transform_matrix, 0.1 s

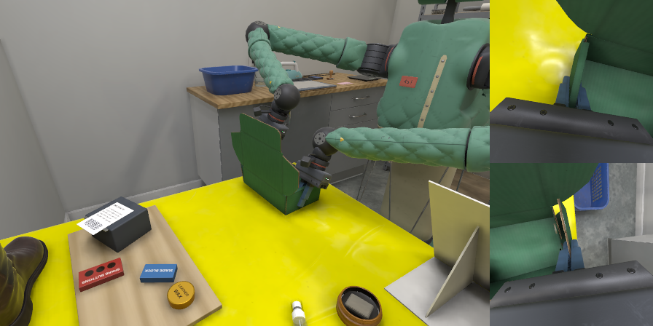R 736 -266 881, 29 -31 -90, -4 -95 31, 2. L 769 -32 779, 45 -4 -89, -4 -100 3, 9. Base. Camera 1335 439 1267, -54 -72 -44, -80 60 -1
right matrix: 0.955 -0.037 0.294 0.736 0.058 -0.950 -0.308 -0.266 0.291 0.311 -0.905 0.881; gripper: 0.002
left matrix: 0.892 -0.037 0.451 0.769 -0.021 -0.999 -0.041 -0.032 0.452 0.027 -0.892 0.779; gripper: 0.009
base: 0.000 0.000 0.000

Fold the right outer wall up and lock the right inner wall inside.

right matrix: 0.955 -0.037 0.294 0.734 0.042 -0.965 -0.257 -0.274 0.293 0.258 -0.921 0.880; gripper: 0.042
left matrix: 0.886 -0.020 0.464 0.771 -0.020 -1.000 -0.004 -0.029 0.464 -0.006 -0.886 0.767; gripper: 0.005
base: 0.000 0.000 -0.001
